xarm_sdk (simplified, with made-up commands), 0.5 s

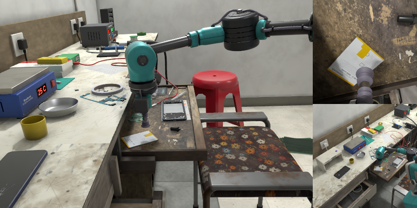R 600 -246 40, 0 0 -100, -100 7 0, 0. Camera 515 421 362, 8 -93 -36, -100 -6 -5
arm.set_servo_cartesian([600.4, -245.6, 40.5, 179.9, -0.1, -94.0])
arm.set_gripper_position(0)

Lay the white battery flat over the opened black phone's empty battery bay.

arm.set_servo_cartesian([599.0, -241.6, 2.3, 180.0, -0.1, -94.1])
